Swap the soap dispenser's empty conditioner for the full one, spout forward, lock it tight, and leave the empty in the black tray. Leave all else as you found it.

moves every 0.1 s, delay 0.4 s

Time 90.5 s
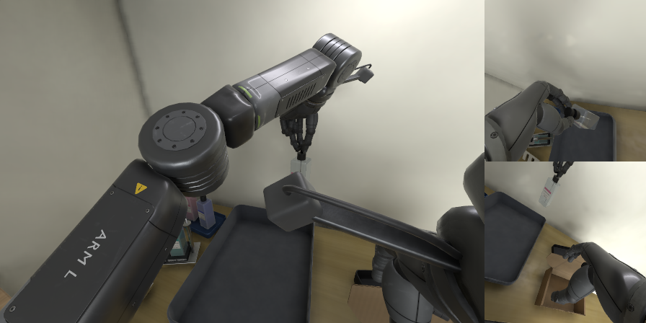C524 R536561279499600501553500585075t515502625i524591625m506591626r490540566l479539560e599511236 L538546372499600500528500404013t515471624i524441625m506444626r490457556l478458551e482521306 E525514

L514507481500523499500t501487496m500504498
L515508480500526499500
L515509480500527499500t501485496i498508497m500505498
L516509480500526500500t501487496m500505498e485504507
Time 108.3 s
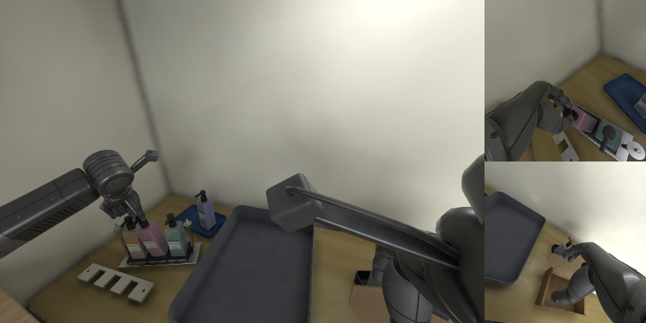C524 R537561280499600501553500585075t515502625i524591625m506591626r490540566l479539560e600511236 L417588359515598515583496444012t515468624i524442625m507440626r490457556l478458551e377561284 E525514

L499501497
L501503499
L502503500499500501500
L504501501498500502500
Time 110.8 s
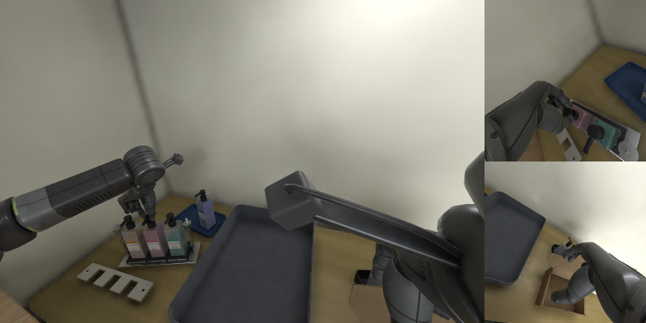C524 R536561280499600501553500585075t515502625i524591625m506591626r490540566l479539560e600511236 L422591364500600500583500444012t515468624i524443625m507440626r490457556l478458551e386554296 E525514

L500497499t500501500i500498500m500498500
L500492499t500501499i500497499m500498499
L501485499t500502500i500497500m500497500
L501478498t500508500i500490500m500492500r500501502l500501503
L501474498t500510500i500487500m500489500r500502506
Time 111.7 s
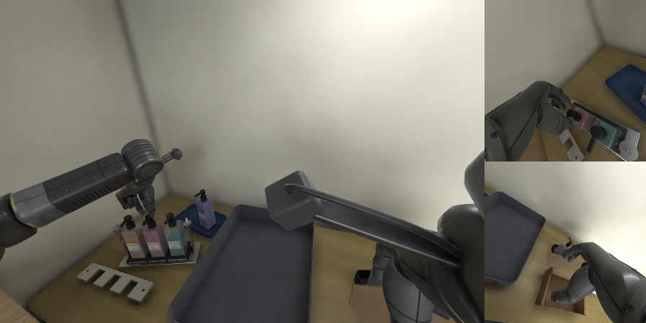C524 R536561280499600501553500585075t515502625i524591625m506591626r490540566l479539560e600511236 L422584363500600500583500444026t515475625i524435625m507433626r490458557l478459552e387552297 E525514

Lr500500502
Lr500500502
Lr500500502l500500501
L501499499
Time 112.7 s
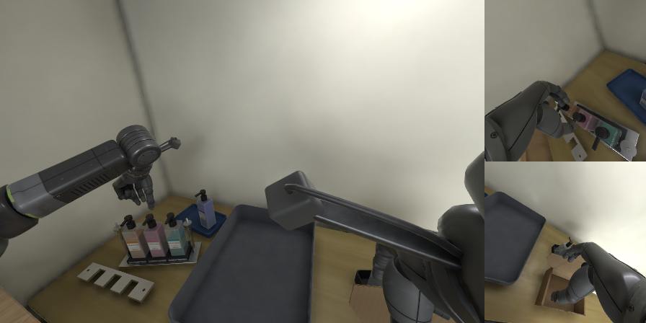C524 R536561280499600501553500585075t515502625i524591625m506591626r490540566l479539560e600511236 L423579364500600500583500444040t515481624i523426625m506426625r490459565l478460559e388550298 E525514

L511499503500502500500 B500500510
L512498503500502500500 B500500510
L514498504501503500500 B500501511
L516498504501503500500e509491506 B500501512
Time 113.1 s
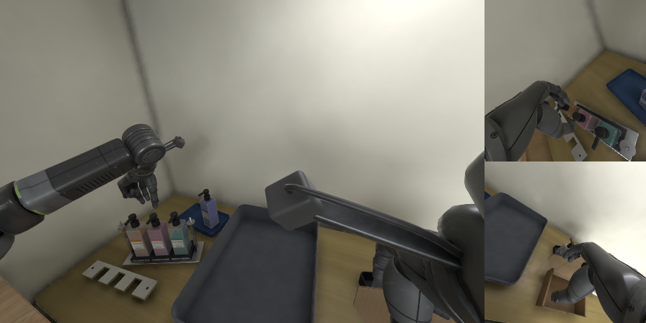C524 R536561280499600501553500585075t515502625i524591625m506591626r490540566l479539560e600511236 L426579365500600500582500443040t515481624i523426625m506426625r490460566l479461560e389549300 E525514

L516498505500503500500e510491507 B500500514
L517498505500503500500 B500500515
L520499505500503500500 B500500516
L520499505500503500500 B500500516
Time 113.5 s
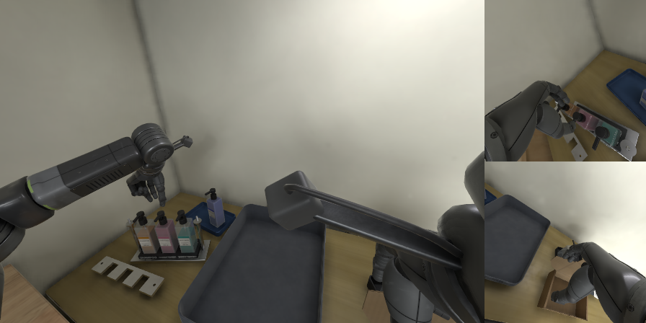C524 R536561280499600501553500585075t515502625i524591625m506591626r490540566l479539560e600511236 L431579367500600500580500440040t515481624i523426625m506426625r490460566l479461560e392548302 E525514

L521498505500504500500 B500500517
L523498505501504500500 B500501518
L524499505501504500500 B500501519
L524499505500504500500 B500500520
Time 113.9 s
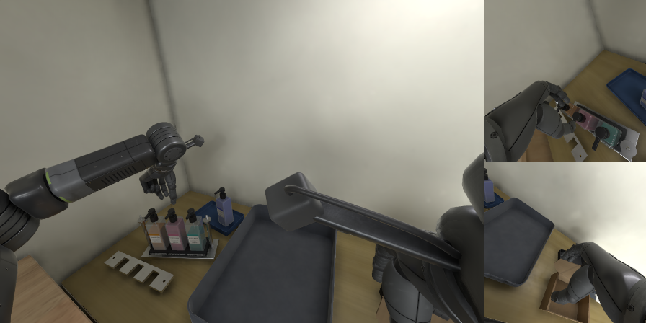C524 R536561280499600501553500585075t515502625i524591625m506591626r490540566l479539560e600511235 L439580370500600500577500436040t515481624i523426625m506426625r490460566l479461560e397545306 E525514

L526498505500504500500 B500500521
L527498504500505500500 B500500522
L528498504500505500500e518493508 B500501522
L528498504500505500500e519493508 B500501523
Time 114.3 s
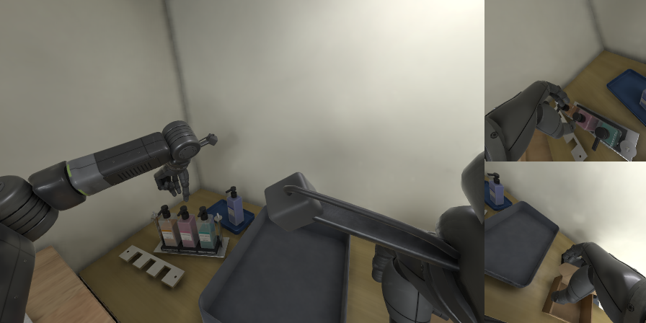C524 R536561280499600501553500585075t515502625i524591625m506591626r490540566l479539560e600511235 L448580373500600500573500432040t515481624i523426625m506426625r490460566l479461560e403543310 E525514

L528498504501505500500e519495508 B500500522
L529498503501505499500e520495508 B499500523
L530499502500505500500 B499501524
L530499502500505500500 B500501524
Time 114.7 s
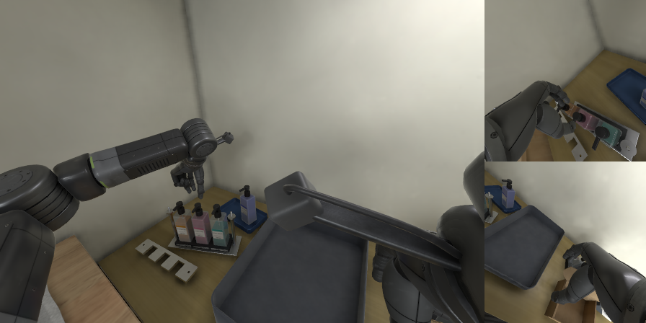C524 R536561279499600501553500585075t515502625i524591625m506591626r490540566l479539560e599511236 L461579375500600499568500427040t515481624i523426625m506426625r490460566l479461560e412540314 E525514

L530499502500505500500 B500500524
L532499502500505500500 B500500525
L532498500500505500500 B500500525
L531498499501505499500 B500501524
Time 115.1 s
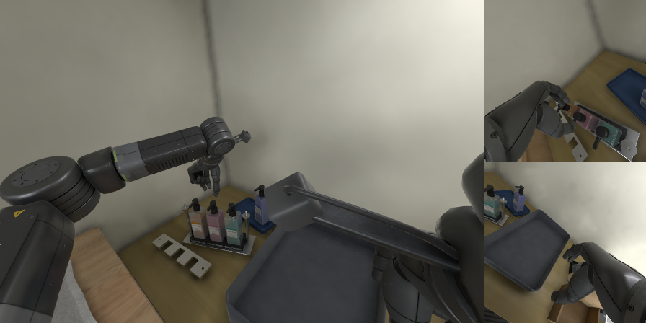C524 R536561280499600501553500585075t515502625i524591625m506591626r490540566l479539560e599511236 L473579377500600500562500422040t515481624i523426625m506426625r490460566l479461560e421539318 E525514

L531498499501505499500 B500501525
L531499499500505500500e524497503 B500500525
L530499499500505500500e524495502 B500500524
L532498498500505500500 B500501524
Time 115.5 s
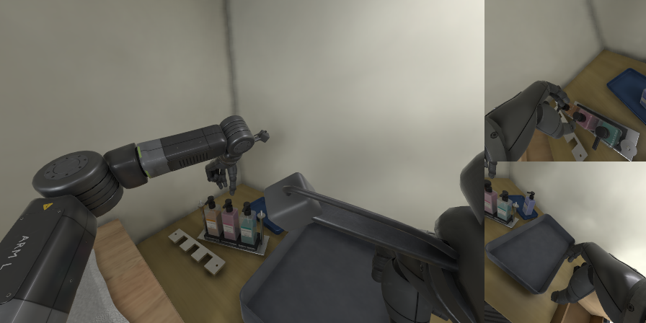C524 R536561280499600501553500585075t515502625i524591625m506591626r490540566l479539560e599511235 L484579378500600500557500418040t515481624i523426625m506426625r490460566l479461560e429538320 E525514

L531497497501505500500 B500501524
L529499496500505500500 B500500524
L528499496500505500500 B500500523
L528499496500505500500 B500500523
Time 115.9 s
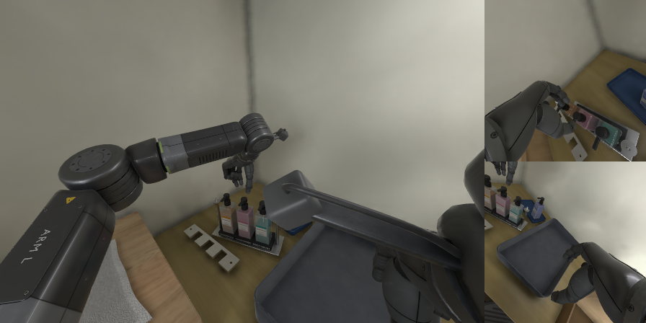C524 R536561279499600501553500585075t515502625i524591625m506591626r490540566l479539560e599511235 L497579378500600500551500414040t515481624i523426625m506426625r490460566l479461560e439537322 E525514

L528499496501505500500 B500501522
L526499495501504500500 B500501521
L525499495500504499500 B500500521
L525498495500504499500e521498497 B500500521
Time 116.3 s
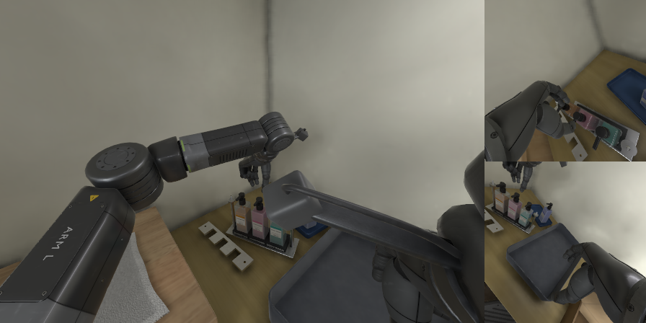C524 R536561279499600501553500585075t515502625i524591625m506591626r490540566l479539560e599511235 L510579377500600500544500410040t515481624i523426625m506426625r490460566l479461560e449537322 E525514

L525498494500504500500 B500500519
L524498493500504500500 B500501519
L522500494500504500500 B499500518
L519499495501504500500 B500500517
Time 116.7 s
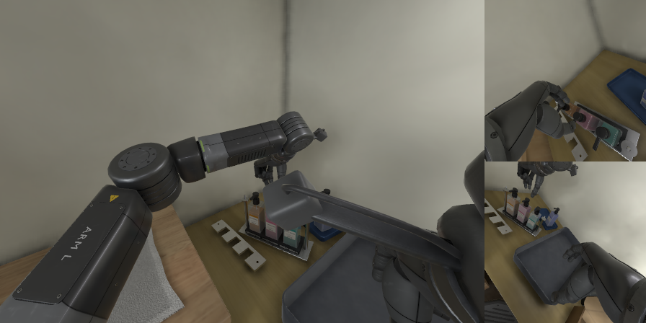C524 R536561279499600501553500585075t515502625i524591625m506591626r490540566l479539560e599511235 L521579376500600500539500408040t515481624i523426625m506426625r490460566l479461560e458537322 E525514

L519499494501504500500 B500500516
L518499494500503500500 B500501515
L517499494500503500500 B500501514
L515498495500503499500 B500500514
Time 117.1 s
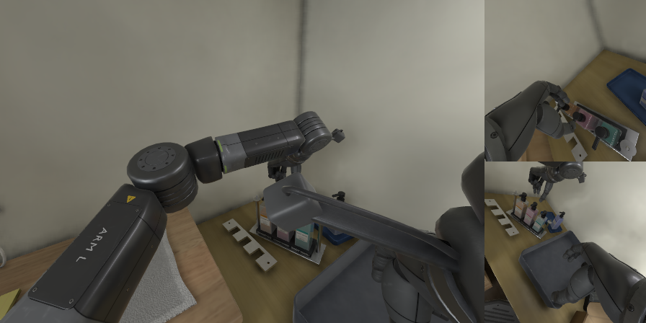C524 R536561279499600501553500585075t515502625i524591625m506591626r490540566l479539560e599511236 L532579374500600500533500405040t515481624i523426625m506426625r490460566l479461560e466538320 E525514

L514499495 B500500513
L512499495500502500500 B500500511
L511498495 B500500509
L509498496500502500500 B500500509
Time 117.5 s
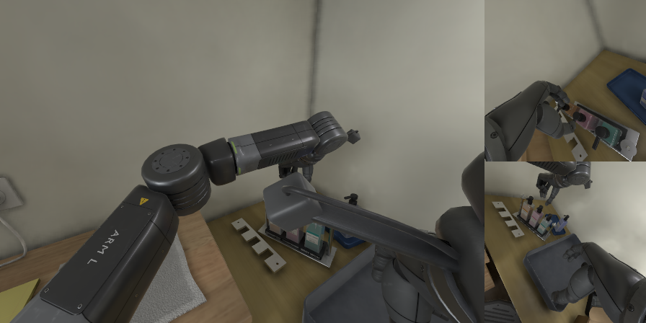C524 R536561279499600501553500585075t515502625i524591625m506591626r490540566l479539560e599511236 L539579372500600500528500404040t515481624i523426625m506426625r490460566l479461560e472538318 E525514

L509499496 B500500508
L507499497500502500500e507498496 B500500506
L505499497 B500500505
L503498497 B500500504
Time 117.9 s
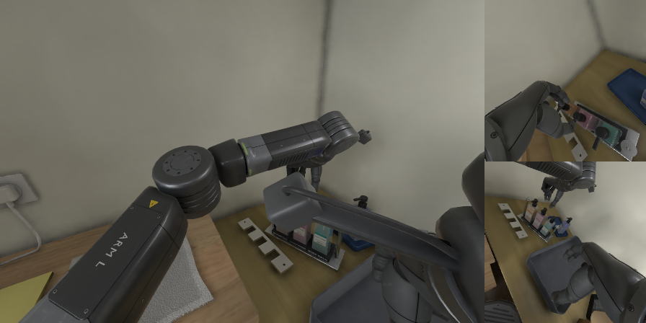C524 R536561279499600501553500585075t515502625i524591625m506591626r490540566l479539560e599511236 L544579370500600500526500403040t515481624i523426625m506426625r490460566l479461560e476539317 E525514

L502499498
hold
hold
hold
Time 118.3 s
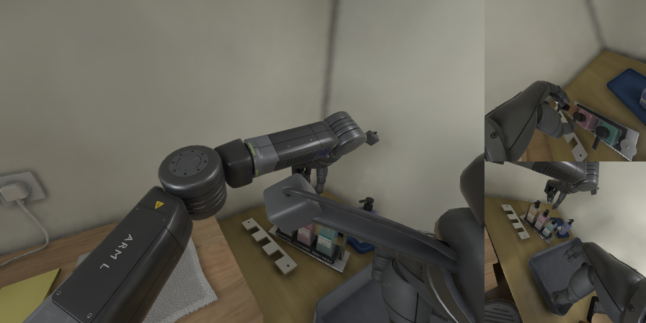C524 R536561280499600501553500585075t515502625i524591625m506591626r490540566l479539560e599511236 L547579369500600500524500403040t515481624i523426625m506426625r490460566l479461560e479538316 E525514

R497503511501502501500 L491499503500506499500t500503500i500496500m500497500
R496507525502504502500 L482499508499512499500t500508500i500491500m500491500
R493512541503507503500 L470500515499519498500t500514500i500486500m500486500
R491515551504509503500 L463501518499524497500t500515500i500486500m500485500
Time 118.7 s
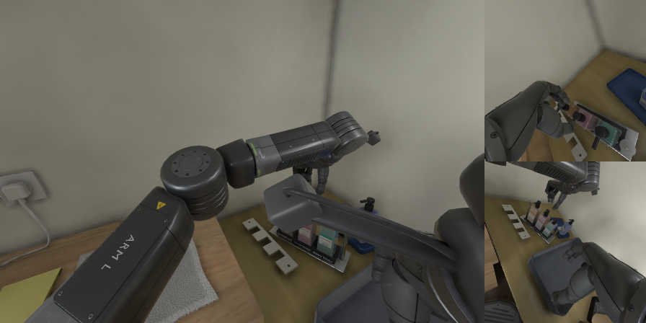C524 R536561280499600501553500585075t515502625i524591625m506591626r490540566l479539560e599511236 L547580369500600500524500403040t515481624i523426625m506426625r490460566l479461560e479538316 E525514

R490517555504509503500 L459501519499526496500i500490500
R491519556505509504500 L459501519499527496500e442511508
R492521555505510504500 L460503519498528497500e450513504
R493524553505510504500 L461505519498528497500e457517502
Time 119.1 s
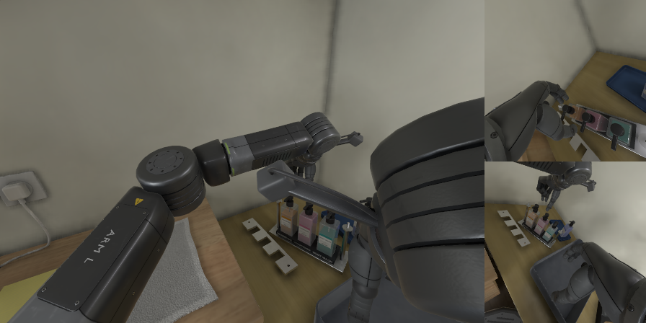C524 R534565292496600504560499580075t515502625i524591625m506591626r490540566l479539560e596513242 L539580374501600499504499400060t515490625i524415625m507416626r490460566l479461560e468539320 E525514

R494527551505510504500 L460510520499527497500
R494529550506510504500 L460513520499527497500
R494532548506510504500 L460519519499528497500
R494537543505509504500 L464528517499527497500
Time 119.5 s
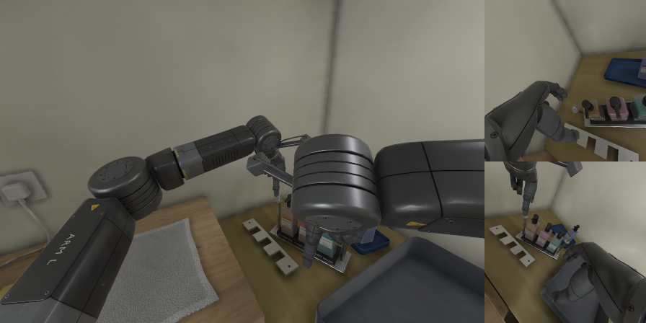C524 R531574316492599510570499571075t515502625i524591625m506591626r490540566l479539560e588519255 L522581382505600495464497407075t515498624i524408625m507408625r490460566l479461560e444544324 E525514

R496545533505508504500e487545523 L473540513499523498500
R498551522504507503500e495560521 L484549507500518498500
R500554509503506503500e500567516 L494551502500513499500
R500551501503505502500e502563509 L498548500500509499500
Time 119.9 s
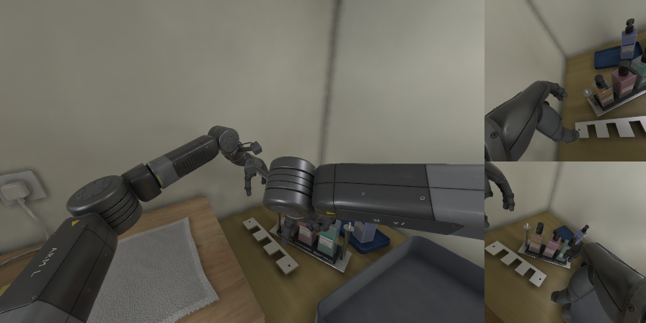C524 R528587337488598518580499560075t515502625i524591625m506591626r490540566l479539560e579529266 L505589390507599491431498428075t515499624i524408625m507408625r490460566l479461560e431553324 E525514

R500538498503504502500e502548503 L501535498500506499500
R500524498e499528501 L500522498500504500500
R500511498e498512500 L500510498501502500500
hold
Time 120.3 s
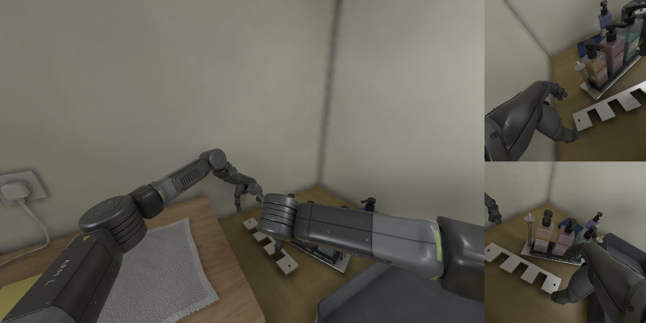C524 R527611346486596523586500552075t515502625i524591625m506591626r490540566l479539560e576558274 L499612393507599488415500447075t515499624i524408625m507408625r490460566l479461560e431567324 E525514

hold
hold
R501499499
hold
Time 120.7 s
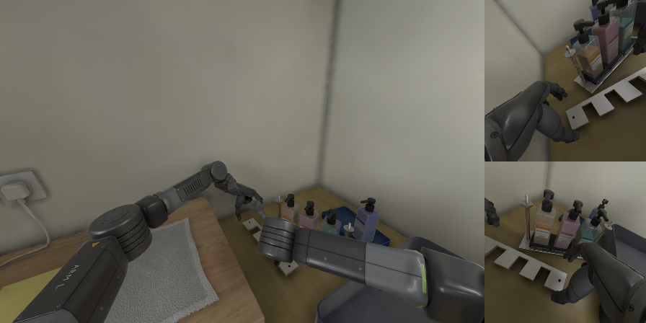C524 R527619346485596525587500550075t515502625i524591625m506591626r490540566l479539560e576565275 L499619393507599488413500451075t515499624i524408625m507408625r490460566l479461560e432571324 E525514

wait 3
R501498499 L500498498
hold
R501498498
hold
hold
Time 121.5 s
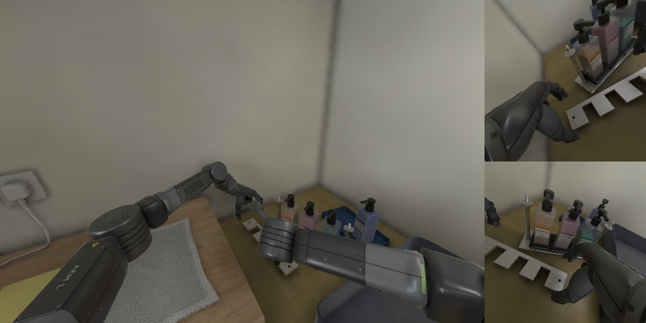C524 R527619346485596525586500550075t515502625i524591625m506591626r490540566l479539560e576565275 L499619393507599488413500451075t515499624i524408625m507408625r490460566l479461560e432571324 E525514

R500506498t500502500i500498500m500497500 L500506498t500498500i500503500m500503500
R499514498500501500500t500504500i500495500m500495500e498516500 L499513498t500496500i500505500m500505500
R499520497e497525500 L499519497t500496500i500505500
R499521497t500504500i500495500m500495500e497522499 L499520498499500501500t500496500i500505500m500505500
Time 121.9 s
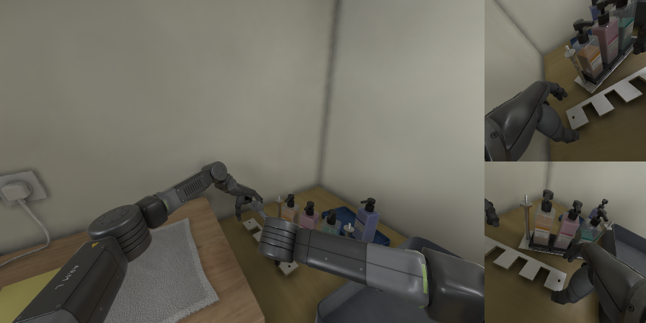C524 R527618346485596525587500550075t515502625i524591625m506591626r490540566l479539560e576565275 L499619393507599488413500450075t515499624i524408625m507408625r490460566l479461560e432571324 E525514

R500517498t500504500i500495500m500495500 L500517498t500496500i500505500m500505500
R500512499501500500500t500504500i500495500m500495500 L501512498500500500500t500496500i500505500m500505500
Rt500504500i500495500m500495500 Lt500496500i500505500m500505500
Rt500504500i500495500m500495500 L500501498t500496500i500505500m500505500
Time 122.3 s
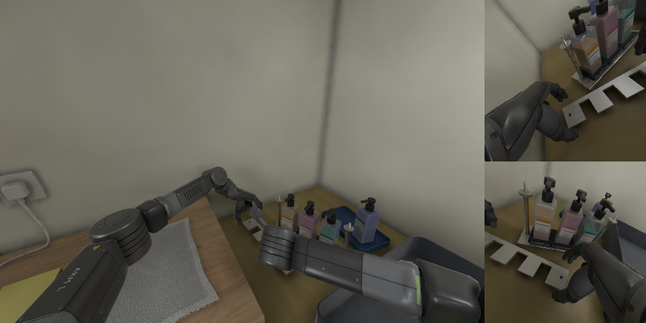C524 R526625345486596525587500549067t515505625i524587625m506587626r490540566l479539560e576570275 L499625393507599488413500451067t515495624i523413625m507413625r490460566l479461560e431573324 E525514

R501499498t500504500i500495500m500495500 Lt500496500i500505500m500505500
Rt500504500i500495500m500494500 Lt500496500i500505500m500505500
Rt500504500i500495500m500494500 Lt500496500i500505500m500505500
Rt500504500i500495500m500494500 Lt500496500i500505500m500505500
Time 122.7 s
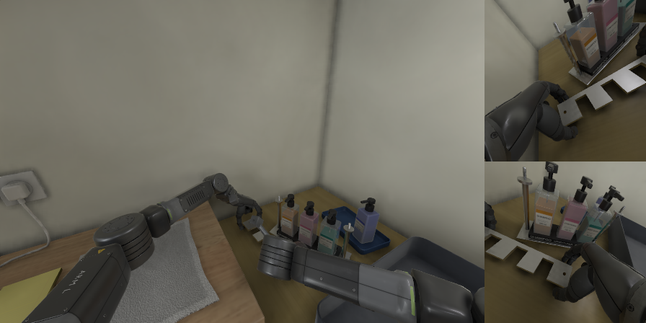C524 R526629345486596526587500549057t515509625i524581625m506581626r490540566l479539560e575575274 L499630393507599487413499451057t515491624i523419625m506419626r490460566l479461560e432576323 E525514

Rt500499500i500495500m500500499 L500498499t500501500i501500500m500506500
Rt500505500i500499500m500498499 Lt501494500i500502500m500502499
Rt501512499i499497499m500495498r500500498l500500498 Lt501487498i499504499m500504498r500500497l500500498
R500499499t501518497i499495498m500492498r500500497l501500497 Lt501481498i499507499m500505498
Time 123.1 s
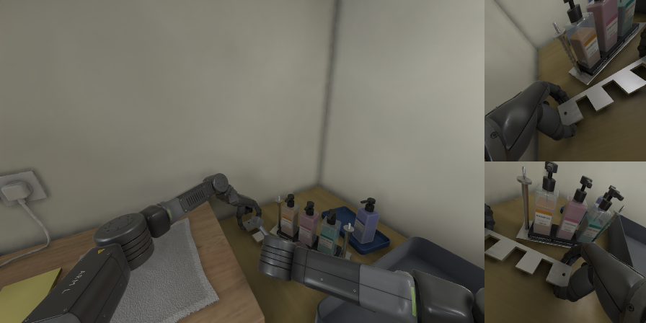C524 R527630345486596526587500549048t515512625i524575626m506575626r490540566l479539560e575575274 L499630393507599487413499451048t515487625i524424625m506424626r490460566l479461560e432576324 E525514

Ri499493498 Lm499507498l501500497
Rt501517498i499491499m499490498r500500497l501501497 Lt501483498i499510499m499510498r500500497l501499497
Rr500500497
Rl500500498 Lr500500497l500500498
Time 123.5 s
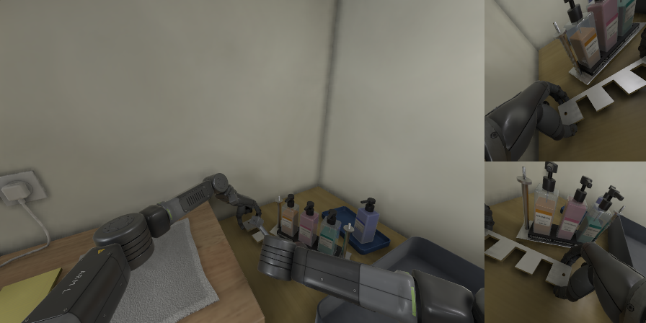C524 R527630345486596526587500549046t515514625i524574625m507574625r490540564l479539558e575575274 L499630393507599487413499451046t515486624i523425625m507425625r490460564l479461558e432576324 E525514

R500496499r500500497l500500498 L500496498r500500497l500500498
R501488499 L500487498
R502476499t501518497r500501497l500501498 L501476498i500508498m500508497r500499497l500499498
R503463498 L502463497500499500500
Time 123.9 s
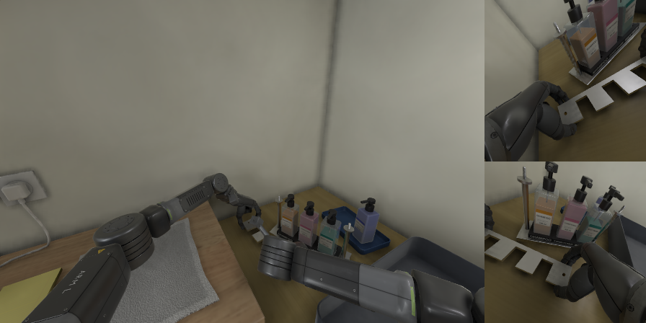C524 R526630345486596526587500549045t515513625i523573625m506574625r490540561l479540555e575575274 L499630393507599487413499451045t515486625i523426626m506426626r490460561l479460555e432576324 E525514

R504455497500499500500 L502454496e497478501
R504451497r499501499l500501498 L501450495500499500500t500483497m500508498r499499499l500499498e497475501
R505451496500498500500 L502451494500498500500
R509452495500497500500 L504452492500497500500
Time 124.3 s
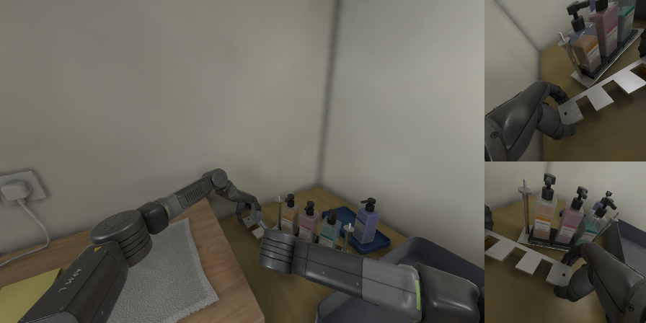C524 R527623345486596526587500549045t515513625i523573626m506574625r490541558l479540553e576572274 L499624392507599487413499450045t515486625i524426626m506426625r491460558l479460553e432574323 E525514

R517454493500494501500r500501499 L507454486500494500500r500499499
R528461489500490501500 L512460477500490500500
R537469485500487500500e541491477 L516469469500487501500
R541478484500486500500 L519478466500486500500
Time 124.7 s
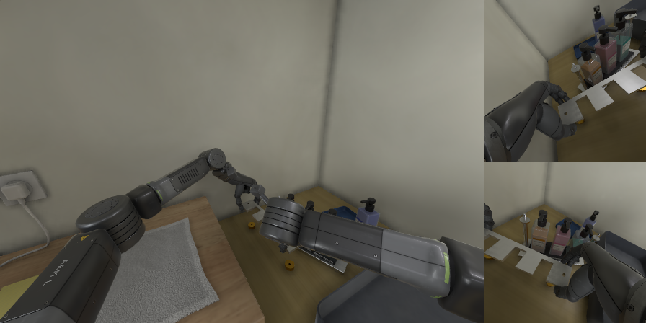C524 R529603344485596525586499552045t515514624i523573626m506574626r490542557l478542551e579561274 L500604391507599487415499448045t515486624i524426625m506426625r490459557l478459551e429565324 E525514

R538485486500486500500 L518485468500487500500e490486495
R529490489500489500500 L513491475500490500500
R518494493500493500500 L508493483500493500500
R509497497 L504496492
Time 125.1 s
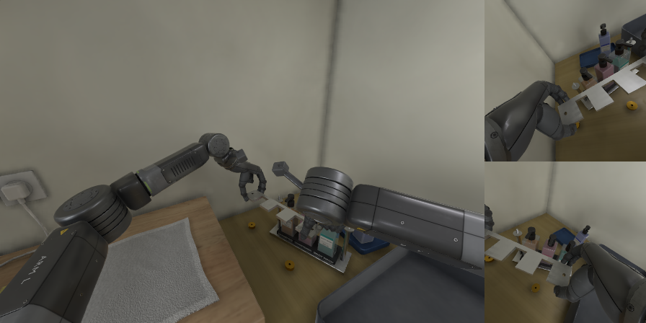C524 R543588339481596522575500566045t515514624i523573626m506574626r490542556l478542551e596554264 L506588380509599489425499434045t515486624i524426625m506426625r490458556l478459551e423556322 E525514

R503498498 L501498497
hold
hold
hold
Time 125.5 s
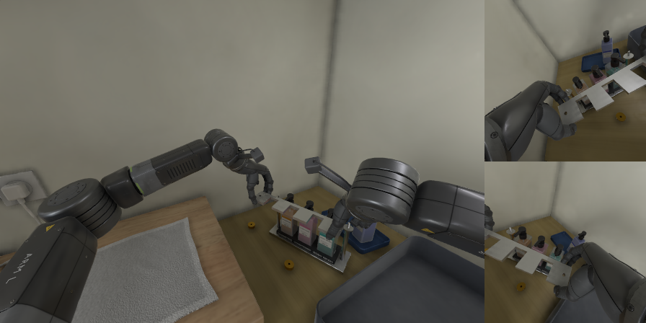C524 R551585336479596520567499574045t515514624i523573626m506574626r490542556l478542551e604554258 L510585372510599490433500426045t515486624i524425625m506426625r490458556l478459551e421552321 E525514

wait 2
R507499505 L507498504
R515499511 L515498511
R525499519 L525498519
R531499524 L531499525
